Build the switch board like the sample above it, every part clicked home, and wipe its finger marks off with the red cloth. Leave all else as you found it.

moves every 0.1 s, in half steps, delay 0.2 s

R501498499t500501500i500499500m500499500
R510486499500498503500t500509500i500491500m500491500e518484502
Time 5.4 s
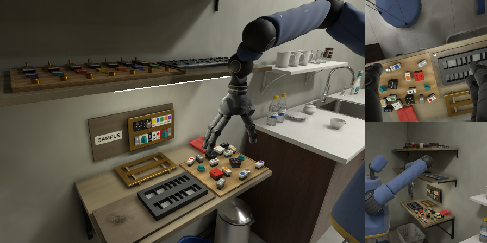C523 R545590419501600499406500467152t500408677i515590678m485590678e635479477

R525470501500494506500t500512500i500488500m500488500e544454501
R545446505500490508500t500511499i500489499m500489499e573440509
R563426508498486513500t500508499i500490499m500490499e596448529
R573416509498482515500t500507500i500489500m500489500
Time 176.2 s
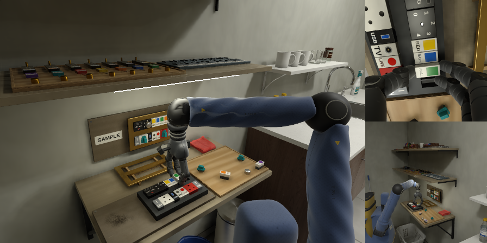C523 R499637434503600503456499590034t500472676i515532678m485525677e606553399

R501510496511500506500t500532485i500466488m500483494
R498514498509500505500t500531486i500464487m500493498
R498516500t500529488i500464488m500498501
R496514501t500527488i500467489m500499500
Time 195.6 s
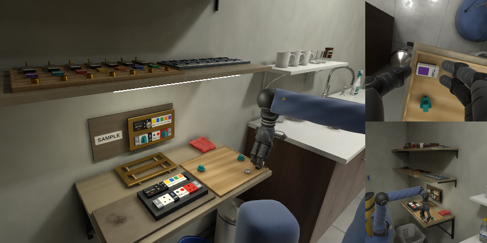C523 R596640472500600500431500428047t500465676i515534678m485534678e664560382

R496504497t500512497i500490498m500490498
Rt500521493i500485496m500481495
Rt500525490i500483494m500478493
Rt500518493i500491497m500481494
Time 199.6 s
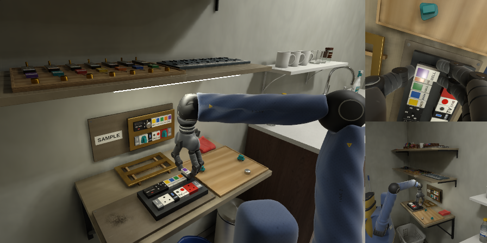C523 R507634441501600501576499435038t500468677i515528678m485531678e611550391

R498504498502498498500
R498508498
R499506496500498498500
R498504498
R498502498
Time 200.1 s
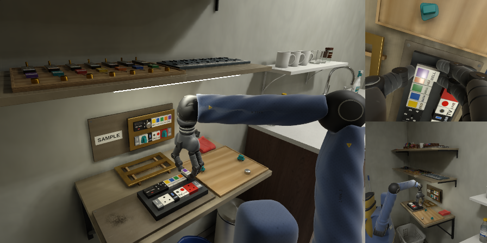C523 R507636441502600501577499436038t500468677i515528678m485531678e611549391

R498502498
hold
hold
hold
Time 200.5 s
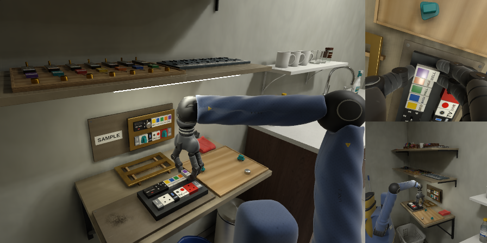C523 R507637441502600501577499436038t500468677i515528678m485531678e611550392

Rt500510497i500494498m500491498
R498500498498500498500t500523492i500485495m500482495
R498506498495500493500t500534485i500476491m500472490
R498510498491500491500t500535483i500478491m500468488
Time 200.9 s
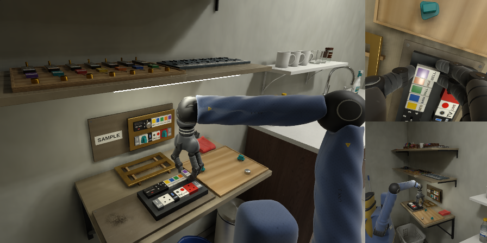C523 R507637441503600501577498436033t500471676i515522676m485531678e610550391

R499514496t500534484i500487495m500466487
R503518496499500496500t500532486i500495499m500466488
Rt500530487i500497500m500466488
R503512494t500528489i500495498m500472491
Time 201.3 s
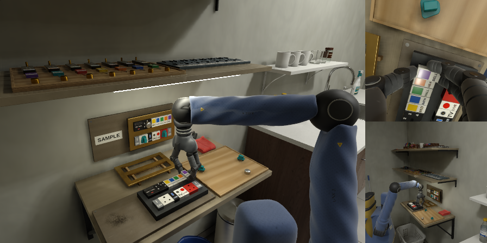C523 R506638442507600497577493436025t500473675i515510672m485531678e605549391

R503508494t500527489
Ri500495498m500473491
Rt500520493i500497499m500479494
R503504494496502499500t500507498i500499500m500493499
R503500496496502501500t500499500i500501500m500501500
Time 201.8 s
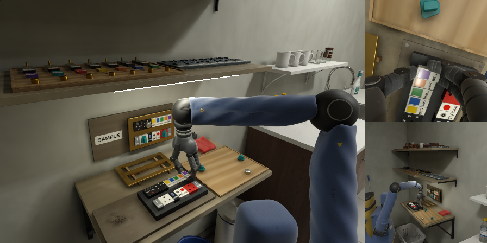C523 R506639442507600497577493436025t500473675i515510673m485531678e605549391

R503500496496500501500t500499500i500502500m500502500
Rt500498500i500504500m500503500
Rt500497500i500506501m500504500
R499496496500500498500t500492501i500522504m500505500
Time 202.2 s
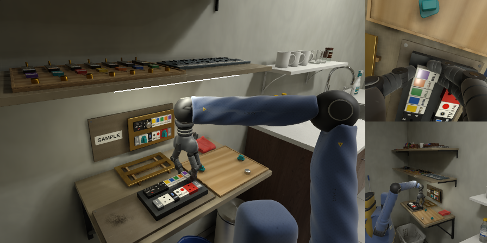C523 R507639442505600495577493436030t500470675i515511672m485533679e607550393

R499482496t500490502i500527505m500502500
R499466496t500492501i500518503
R503462494500502500500t500499501i500507502
R506468489500504500500t500502500i500501501
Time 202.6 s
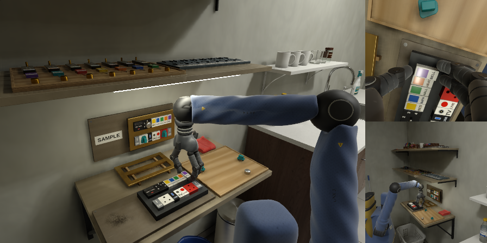C523 R507635441506600495577492436053t500460677i515535677m485537679e605549389

R515480476500510498500
R525492465500516498500
R525500465500514500500
R520504474498510500500
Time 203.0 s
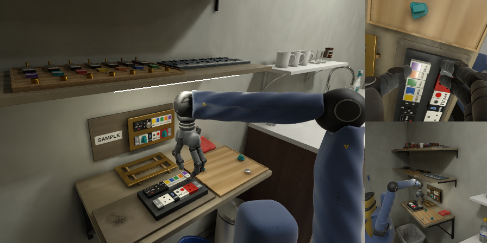C523 R510631437506600495572492431052t500462677i515536678m485537679e608547386

R508508485498506498500
R499508494
R496510497500500500500
R498510498
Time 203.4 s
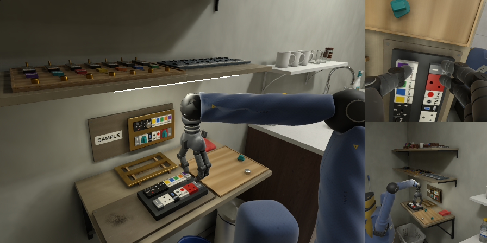C523 R513632434506600494568491427052t500462677i515536678m485537679e612548387

R500514498
R501520496
R501524496
R503530494
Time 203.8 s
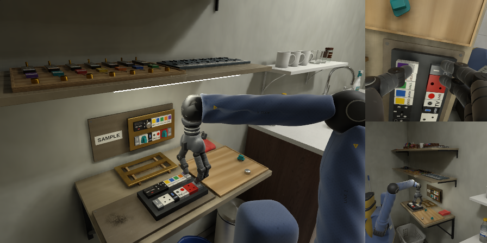C523 R513634434504600495568493427051t500463676i515536678m485537679e615549390

R503536494
R501534496t500500502
R501534496
hold
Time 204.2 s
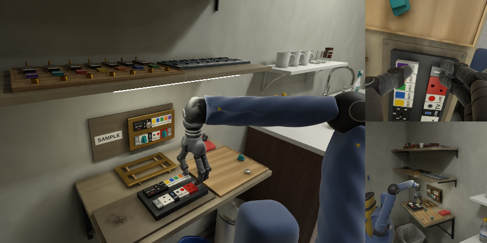C523 R513635433502600497568496427051t500463675i515536678m485537678e618551393

Rt500499503m500499500
hold
R503530494t500501503i500496500m500495500
R501514496497500495500t500508502i500495500
R498496498498500498500i500495500m500494500
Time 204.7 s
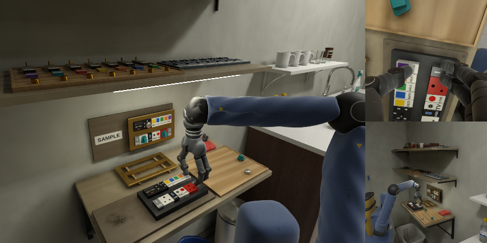C523 R513635433502600498568497427051t500463675i515536678m485537678e619551393

R496490497t500505500i500495500m500495500
R490486499495500495500t500504499i500495500m500495500
R473490506497502495500t500507498i500495499m500495499
R453498516496504497500t500502500i500498500m500498500
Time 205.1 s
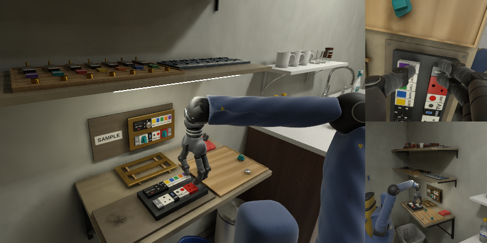C523 R513634434502600498568497427038t500470677i515530678m485530678e618550392

R426504528498506498500t500505499i500496499m500496499
R404506535500506498500t500498500i500500501m500500501e393504514
R392506538500508498500t500498500e381508512
R392506540500508500500t500497501e381516514
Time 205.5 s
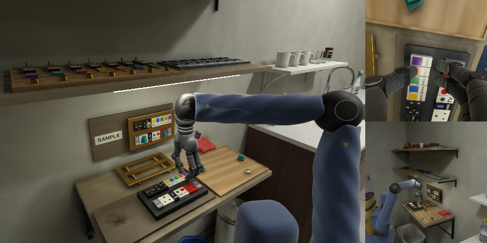C523 R501634439503600496566494425029t500474676i515526677m485526678e600550393

R404504537500506500500
R419504531500506500500
R436502524m500500499
R453502516502504502500
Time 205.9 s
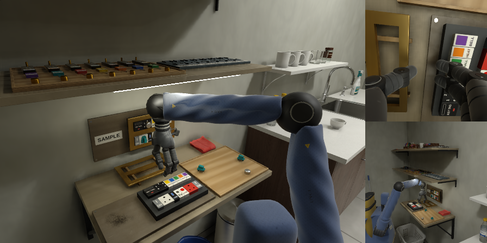C523 R479636447505600494562493422033t500471677i515527678m485527679e575554394

R475504509
R490508503
hold
hold
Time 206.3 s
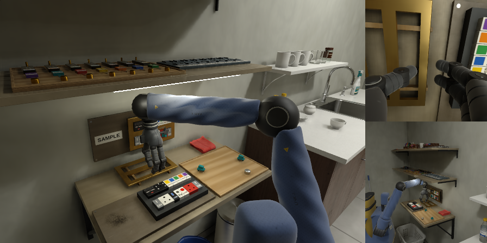C523 R471637450504600494560493420033t500471677i515527679m485527678e569556395

hold
hold
hold
hold
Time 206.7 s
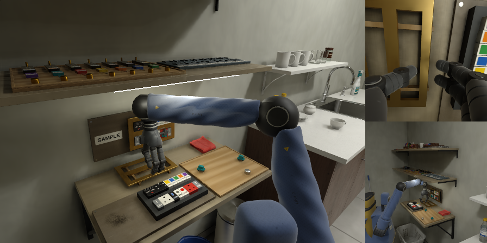C523 R471637450504600495560493420033t500471677i515527679m485527678e569556396

R500500498
hold
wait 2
R502514500500500498500
R506530503
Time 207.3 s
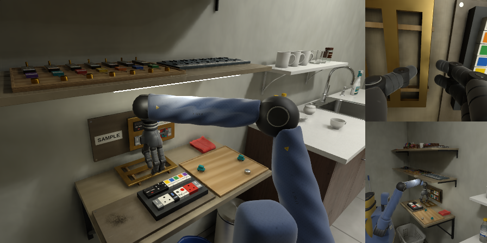C523 R471638450504600495560494420033t500471677i515527679m485527678e570556396

R506536499
R507530493
R512516484
R515504476
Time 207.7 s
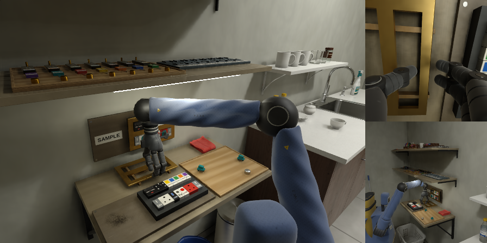C523 R472644451504600494560493420033t500471677i515527679m485527678e573558402

R518498472
R518496474
R513492482
R503486490i500502500m500501501
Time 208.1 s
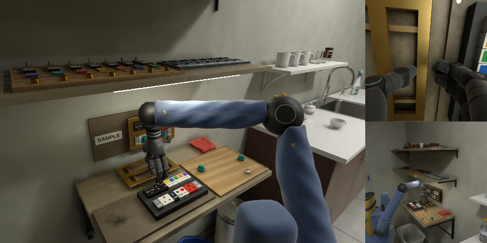C523 R476645446504600495560493420033t500471677i515526678m485527678e579557403

R491476507i500502500
R479470521502500500500
R469476536506500503500
R466486540505500505500
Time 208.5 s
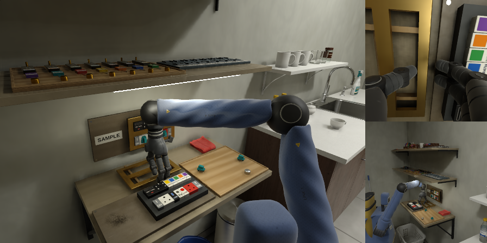C523 R476641446504600495560493420033t500471677i515527678m485527678e576556399

R473494533506500503500
R483496520
R491496507
R498498502502500502500
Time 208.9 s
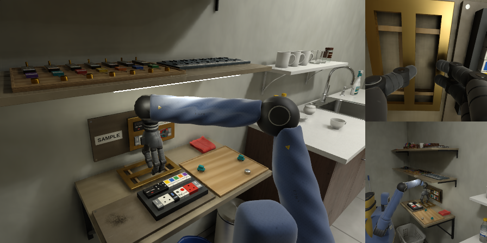C523 R470639454502600498560497420033t500471677i515527678m485527678e570557399

hold
R500498498
hold
hold
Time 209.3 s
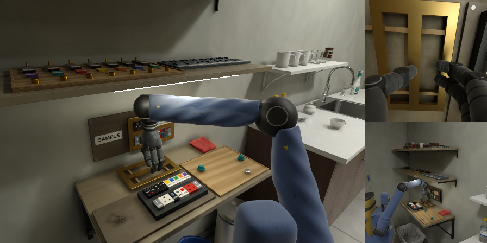C523 R469639455501600499560498420033t500471677i515527678m485527678e571557400

R498498498
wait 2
Rt500475500i500520501m500519501
Rt500466501i500527503m500527503
Rt500475502i500527502m500527502
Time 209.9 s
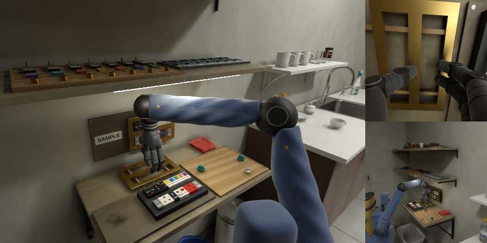C523 R469639455501600499560498420034t500471677i515528678m485528678e571557400

Rt500487502i500527499m500527499
Rt500492502i500522499m500523499
Rt500491502i500517499m500518499
Rt500490500i500512499m500513499
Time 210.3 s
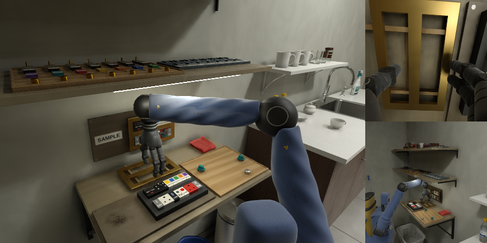C523 R469639455501600499560498420099t500440679i515562680m485561680e571557400

Rt500489500i500511499m500511499
Rt500489499i500510499m500510499
Rt500491499i500509499m500509499
Rt500491498i500509498m500509498
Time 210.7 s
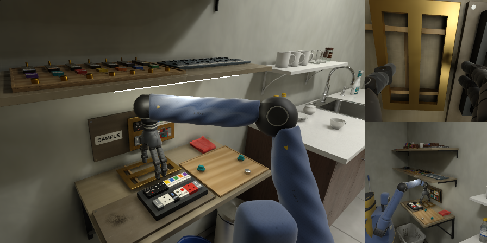C523 R469639455501600499560498420129t500427680i515579679m485580679e571557400

Rt500491498i500509498m500509498
R496500499t500491498i500508498m500508498
R491506507t500491498i500506499
R486514516500498500500t500490497
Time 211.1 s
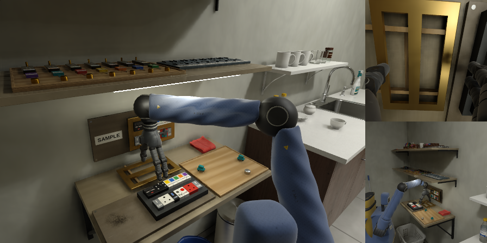C523 R469639455501600499560498420152t500416678i515590677m485591677e570558400

R481520522
R483524520
R488522511t500498499
R495516505t500497499
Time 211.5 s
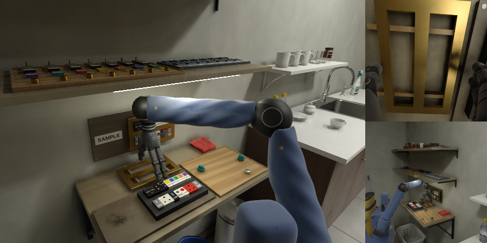C523 R466643458501600498561498421152t500405675i515595677m485594676e567560403

R498510502t500495497
Rt500495497
Rt500499499i500499500
Ri500498500m500499500
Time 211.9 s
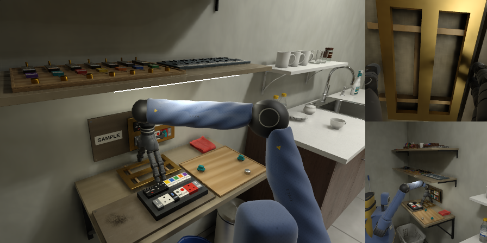C523 R465646460501600499561498421152t500403675i515595676m485595676e567561405

Rt500509502i500492501m500492501
R498500498t500507503i500494502m500494502
Rt500511505i500491504m500491504
R498502500t500513505i500488505m500488505
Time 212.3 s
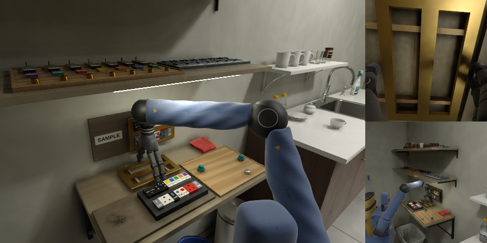C523 R465646460501600498561498421152t500409676i515591677m485591677e567561405

R500504498t500517505i500485505m500485505
hold
R500502498t500515504
hold
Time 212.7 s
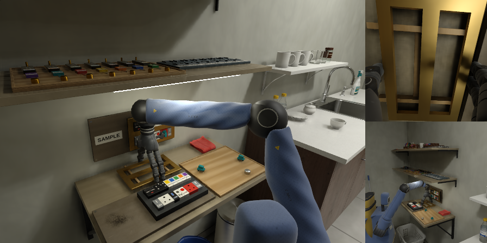C523 R465646460501600498561498421152t500411677i515590678m485590678e566561405

R501500496
R503488492
R508474487
R513458480
R516450472
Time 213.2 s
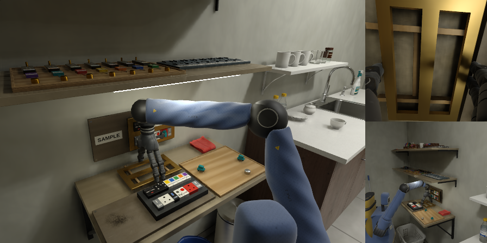C523 R466644459501600498561498421152t500411677i515589678m485589678e567560403

R523448467
R528454459
R538468445
R548484430
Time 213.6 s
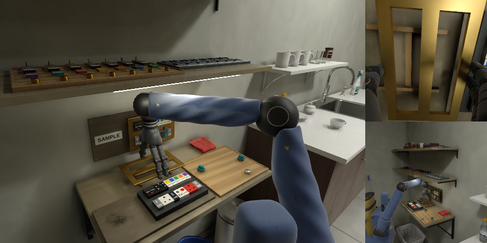C523 R471634452501600499561499421152t500411677i515589678m485589678e572555396

R555494423
R557498419
R555498419
R551498422
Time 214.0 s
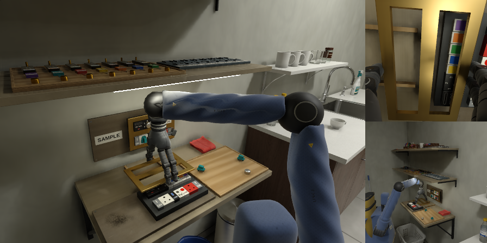C523 R482632437501600500561499421152t500411677i515589678m485589678e590552395

R543498433
R534500446e543496496
R523498461
R513498476
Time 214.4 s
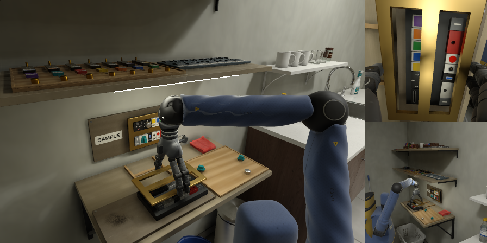C523 R492633423501600499561499421152t500411677i515589678m485589678e604551395

R506498489
hold
hold
R496500497498502498500
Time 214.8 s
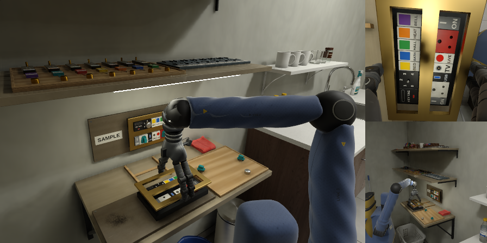C523 R494633420501600499561498421152t500411677i515589678m485589678e606551394

R494504497
R496514497
R498520498
R500514498
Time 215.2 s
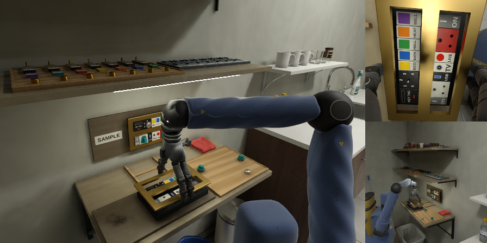C523 R494634419502600498560497420152t500411677i515589678m485589678e605551396

hold
hold
hold
R496496499500500502500
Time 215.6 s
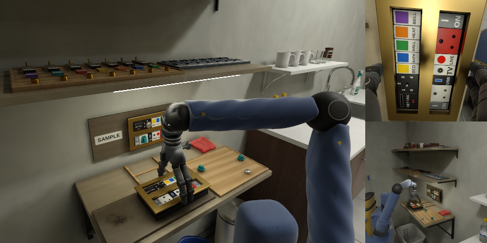C523 R494636420502600498560497420152t500411677i515589678m485589678e606552398

hold
R498500500
R498506498
R498508498
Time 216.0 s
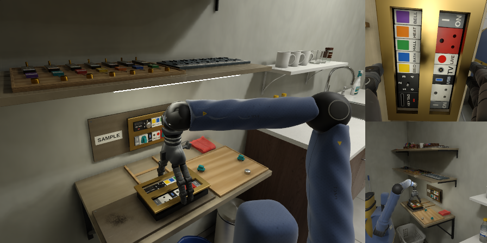C523 R494636420501600498560498420152t500411677i515589678m485589678e606553399

R498510498
R498508498
R498506498
hold
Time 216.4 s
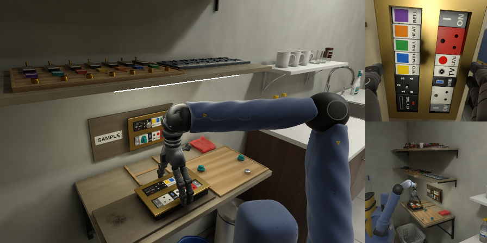C523 R494639420501600498560498420152t500411677i515589678m485589678e606553400

hold
R498504498500498500500t500520506i500484505m500484505
R498510498t500531507i500475506m500475506
R498512498t500533507i500473506m500474506
R498512498t500534507i500472506m500473506
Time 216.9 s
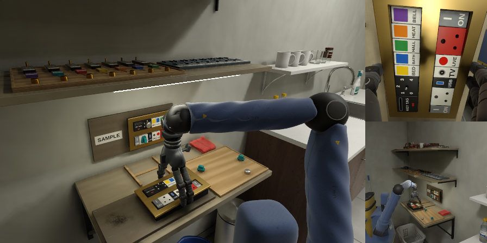C523 R494639420502600498561497421152t500411677i515589678m485589678e606554401

R496514497
R496520497t500533507i500474506m500474506
R496526497
R496532497t500531507i500476507m500476507
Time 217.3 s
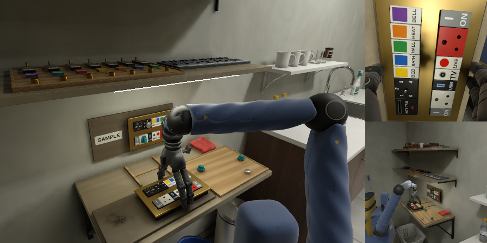C523 R494641420501600498561498421152t500411677i515589678m485589678e607555403

R497530496t500529507m500476507
Rt500528507i500477507m500477507
Rt500527507
hold
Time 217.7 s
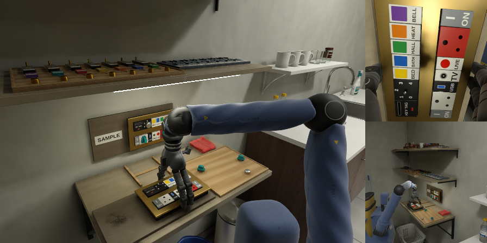C523 R494642420501600497561497421152t500412677i515590677m485590678e606555404

Rt500528507
R499528496
R499532496
hold
hold
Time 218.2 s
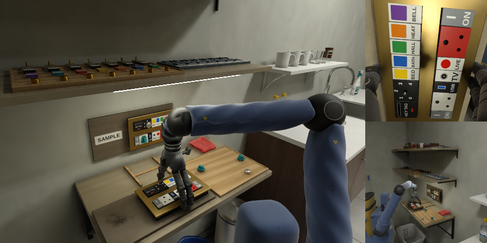C523 R494643420501600497561497421152t500411677i515590677m485590677e606555404

hold
R499518496
R499510496
R499504496
R499498496
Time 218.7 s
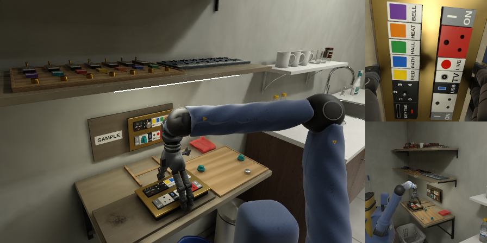C523 R494643420502600497561496421152t500411677i515590677m485590677e606555404

R499496496
R499494496t500530507i500475507m500475507
hold
hold
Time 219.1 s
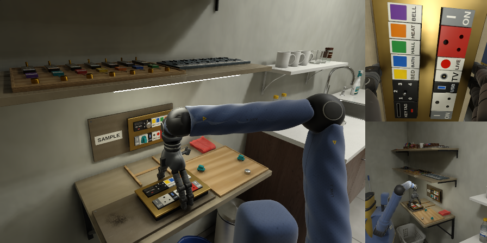C523 R494642420502600497561496421152t500411677i515590678m485590678e606555404

Rt500515505i500487504m500487504
Rt500501500i500500501m500500501
Rt500499500i500501500m500501500
R498494498i500501500
R498490498t500500501
R498484498t500501501e504494486
R498478498
